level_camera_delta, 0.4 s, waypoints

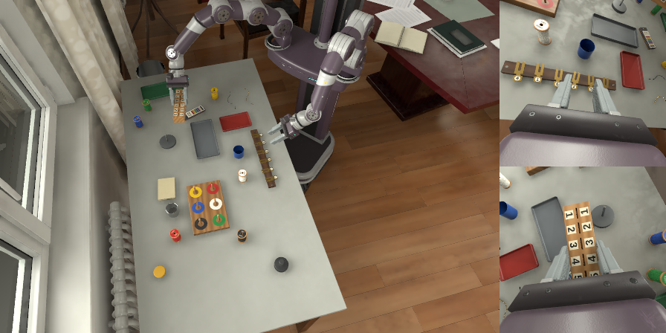R -333 1230 1126, 2 81 -59, -100 0 -3, 49. L 98 1261 946, -74 67 -8, -21 -11 97, 41. Base. Camera 1373, 0 85 53, 100 0 0

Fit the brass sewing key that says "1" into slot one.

R500499500500500500490 L534541476493499472500 B500500500
